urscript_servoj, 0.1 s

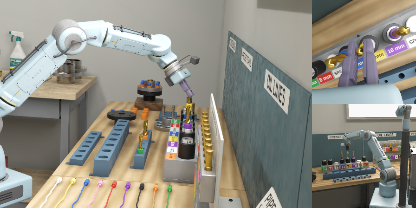R joints 48 37 21 67 -65 62 -135, 573 -470 244, 18 -62 -77, -96 -28 0, 9. Torso joints 470. Base. Camera -975 -1392 563, 81 56 -20, 58 -82 6
servoj([0.8321, 0.6480, 0.3690, 1.1757, -1.1310, 1.0858, -2.3640])
rq_move(224)
set_torso([0.470])
set_base([0.000, 0.000, 0.0000])

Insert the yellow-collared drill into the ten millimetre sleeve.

servoj([0.8319, 0.6504, 0.3649, 1.1956, -1.1344, 1.0645, -2.3396])
rq_move(255)
set_base([0.000, 0.000, 0.0001])
